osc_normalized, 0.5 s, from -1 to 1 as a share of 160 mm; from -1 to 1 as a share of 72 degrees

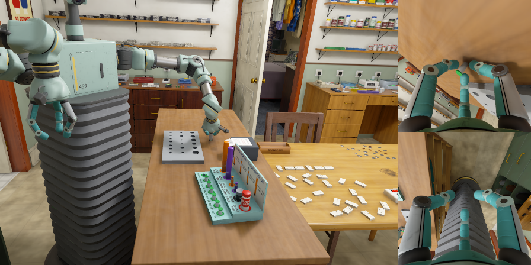R 391 -322 303, 1 0 -100, -95 -32 -1, 43, tips 0 -29 147, 26 15 147, -25 15 146. L 384 512 23, -27 50 -82, 41 -71 -57, 24, tips 0 19 146, 18 -10 147, -18 -10 146. Base. Camera 1080 -676 592, -51 78 -37, 83 56 4

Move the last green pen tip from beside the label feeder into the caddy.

[0.000, -0.002, 0.000, 0.000, 0.000, 0.000, 0.40, 0.000, 0.000, 0.000, 0.000, 0.000, 0.000, 0.000, 0.000, 0.000, -0.007, 0.010, 0.007, -0.066, -0.038, 0.000, 0.50, 0.000, 0.047, 0.003, 0.018, -0.012, 0.000, -0.016, -0.016, 0.001, 0.000, 0.000, 0.000]
